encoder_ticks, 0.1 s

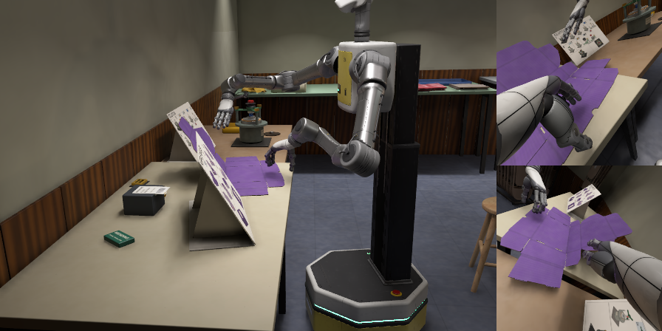R joints 36 63 -33 100 98 -65 -42, 620 -315 921, 2 7 -100, 31 95 7, 39, tips 30 105 101, 29 155 105, 5 166 110, -19 157 105. L joints 17 44 -67 136 2 -58 55, 399 44 827, 2 -25 -97, -81 57 -16, 79, tips 11 -3 134, 25 -98 135, 6 -99 136, -11 -99 131. Torso joints 749. Base. Camera 652 1975 1385, -5 -96 -28, -100 6 -3
2459,2760,1678,3187,3160,1307,1568,39,30,105,101,29,155,105,5,166,110,-19,157,105,2237,2552,1282,3591,2076,1386,2676,79,11,-3,134,25,-98,135,6,-99,136,-11,-99,131,749,0,0,2048

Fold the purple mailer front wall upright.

2459,2760,1678,3187,3160,1307,1568,40,29,102,104,29,153,107,5,165,111,-19,157,105,2237,2552,1282,3591,2076,1386,2676,79,11,-3,134,24,-98,135,6,-99,136,-11,-100,131,749,0,0,2048
